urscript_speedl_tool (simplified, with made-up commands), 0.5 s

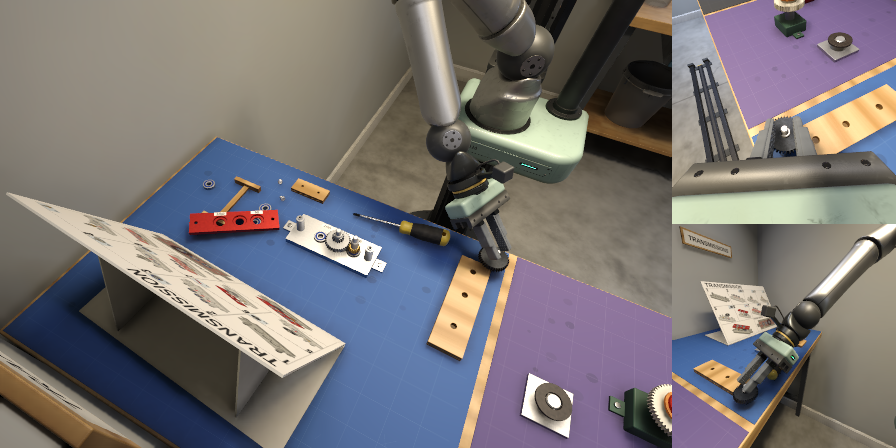R 330 578 403, 49 63 -60, -78 0 -63, 23. Camera 1496, 4 79 61, 100 -5 0

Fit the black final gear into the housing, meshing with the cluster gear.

speedl(in_tool([-0.003, 0.000, 0.002, 0.00, 0.00, 0.00]), a=5)
rq_move(255)
